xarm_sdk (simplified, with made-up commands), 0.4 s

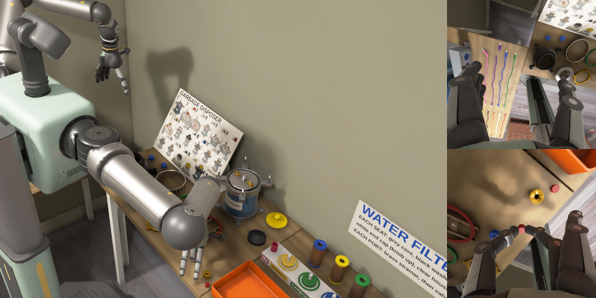R 260 -434 62, 2 1 -100, -89 -45 -2, 9, tips 0 -14 144, 23 85 143, 0 13 146, -23 84 143. L 476 235 349, 0 0 -100, 0 -100 0, 126, tips 0 76 145, 23 -74 147, 0 -74 147, -23 -74 147. Base. Camera -437 -1032 1201, 64 48 -60, 64 -76 7
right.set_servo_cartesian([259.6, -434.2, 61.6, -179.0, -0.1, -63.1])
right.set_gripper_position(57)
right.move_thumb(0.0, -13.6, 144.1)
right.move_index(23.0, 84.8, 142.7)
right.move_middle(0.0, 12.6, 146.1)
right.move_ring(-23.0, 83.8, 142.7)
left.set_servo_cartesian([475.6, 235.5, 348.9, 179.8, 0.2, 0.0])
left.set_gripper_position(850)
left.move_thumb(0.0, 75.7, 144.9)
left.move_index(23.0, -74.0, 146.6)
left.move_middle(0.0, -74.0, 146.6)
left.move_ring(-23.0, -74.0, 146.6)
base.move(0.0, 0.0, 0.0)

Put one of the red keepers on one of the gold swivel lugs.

right.set_servo_cartesian([345.1, -408.0, 107.3, -179.4, 0.2, -56.6])
right.set_gripper_position(0)
right.move_thumb(0.0, -4.1, 140.5)
right.move_index(23.0, 88.4, 140.1)
right.move_middle(0.0, -2.2, 139.1)
right.move_ring(-23.0, 78.7, 144.5)
left.set_servo_cartesian([477.2, 235.4, 348.1, 179.7, 0.3, 0.0])
